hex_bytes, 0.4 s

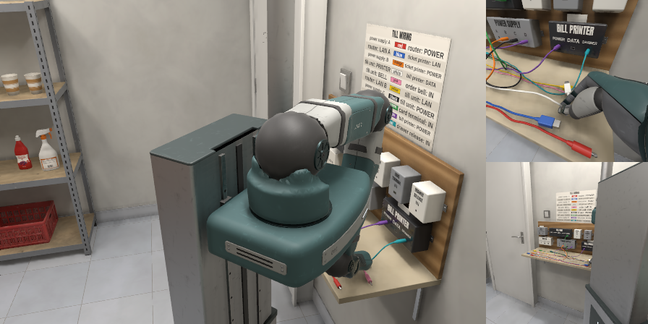R 277 769 932, -15 79 60, 97 0 25, 0, tips 14 41 125, 17 51 126, 6 45 65. Base. Camera 1664, -1 41 91, 100 3 0

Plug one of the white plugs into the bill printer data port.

800800800800800800F5D7FC6FF8237E390D8248007F3865800800800
